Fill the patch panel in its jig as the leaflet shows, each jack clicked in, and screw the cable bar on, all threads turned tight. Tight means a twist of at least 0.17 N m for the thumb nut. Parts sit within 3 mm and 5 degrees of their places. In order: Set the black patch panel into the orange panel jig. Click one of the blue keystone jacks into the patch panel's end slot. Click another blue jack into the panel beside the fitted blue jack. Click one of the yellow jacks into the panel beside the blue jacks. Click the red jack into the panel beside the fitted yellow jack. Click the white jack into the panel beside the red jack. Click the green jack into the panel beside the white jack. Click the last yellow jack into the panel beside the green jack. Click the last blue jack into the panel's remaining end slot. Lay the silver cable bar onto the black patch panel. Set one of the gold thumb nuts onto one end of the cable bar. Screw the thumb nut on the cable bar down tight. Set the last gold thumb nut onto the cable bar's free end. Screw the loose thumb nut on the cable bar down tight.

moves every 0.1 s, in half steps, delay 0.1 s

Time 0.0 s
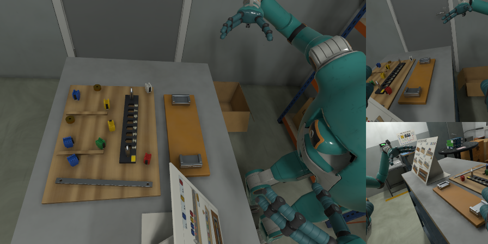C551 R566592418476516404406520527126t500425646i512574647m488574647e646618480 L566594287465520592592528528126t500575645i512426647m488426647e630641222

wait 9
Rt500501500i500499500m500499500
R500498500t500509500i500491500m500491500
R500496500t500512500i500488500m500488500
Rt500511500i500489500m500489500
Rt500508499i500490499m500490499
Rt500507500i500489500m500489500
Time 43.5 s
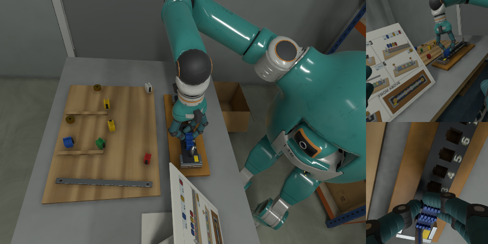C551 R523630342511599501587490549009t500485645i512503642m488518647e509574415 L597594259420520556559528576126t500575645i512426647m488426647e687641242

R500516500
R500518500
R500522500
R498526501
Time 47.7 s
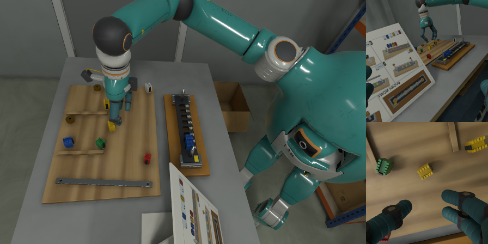C551 R476624350501600501508499600036t500473645i512525646m488526647e508575415 L597594259420520556559528576126t500575645i512426647m488426647e687641242

R487522501499490503500
R496520500
R500512500
hold
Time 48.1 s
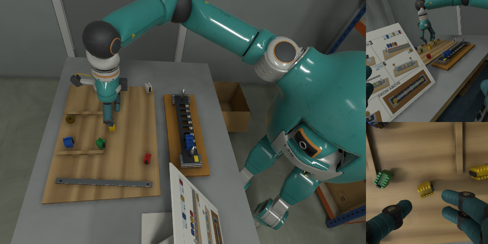C551 R469629351500600500493500600036t500473645i512525646m488526647e508577414 L597594259420520556559528576126t500575645i512426647m488426647e687641242

hold
R502510499500502500500
R502520499500504500500
R502520499
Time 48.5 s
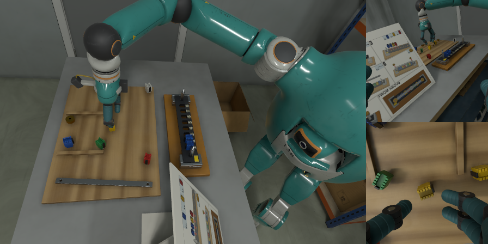C551 R470629351500600500493500600036t500473645i512525646m488526647e508577415 L597594259420520556559528576126t500575645i512426647m488426647e687641242

R502514499499502498500
R500516500
R500522500t500504500i500496500m500496500
R500522500t500511500i500489500m500489500
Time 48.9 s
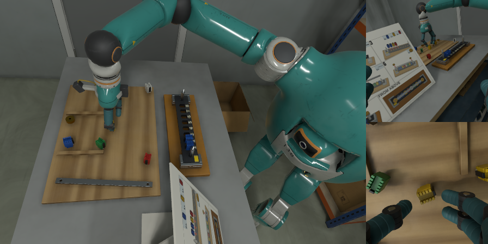C551 R470634351501600500496500600036t500473645i512525646m488526647e508578415 L597594259420520556559528576126t500575645i512426647m488426647e687641242

R500520500t500505499i500497499m500496499
R500512500t500502500i500498500m500497500
Rt500504500i500496500m500495500
Rt500507498i500494499m500494499
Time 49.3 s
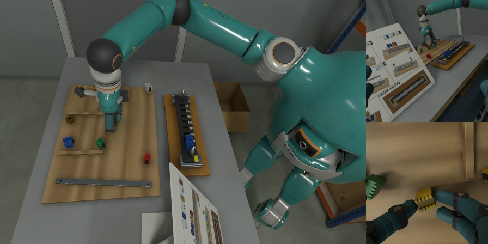C551 R470638350501600500496500600023t500480645i512520646m488520646e508579415 L597594259420520556559528576126t500575645i512426647m488426647e687641242

Rt500514495i500489497m500489496
Rt500501500i500499500m500499500
Rt500506498i500493498m500496499
Rt500512495i500487495m500494498
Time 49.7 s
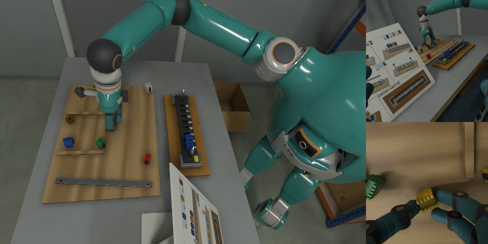C551 R470638351501600500496500600014t500484644i512519647m488512644e508579415 L597594259420520556559528576126t500575645i512426647m488426647e687641242

R500498500t500516493i500484494m500490496
R500496500i500483494m500491497
R500486500t500513495
R500472500i500481493
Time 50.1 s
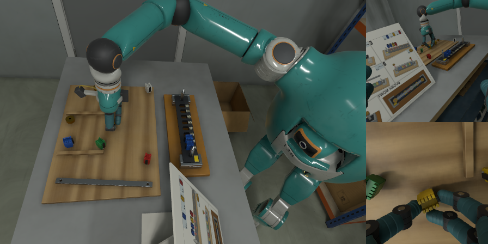C551 R470638351501600500496500600009t500486644i512520647m488505642e508579415 L597594259420520556559528576126t500575645i512426647m488426647e687641242

R506450499501494502500i500480493
R520436498503486501500t500513495
R549444497503470501500
R576462495503450501500
